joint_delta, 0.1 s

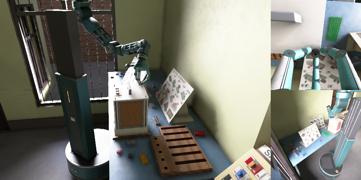R joints 90 44 64 -39 -97 -111, 16 -536 1057, 0 0 -100, 98 22 0, 30, tips 0 -24 152, 20 11 152, -20 12 152. Torso joints 828. Base. Camera -977 -1102 1565, 76 47 -44, 52 -85 -1

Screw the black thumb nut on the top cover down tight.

R515445608589599267503t500499500i501501500m498501500 B500500500
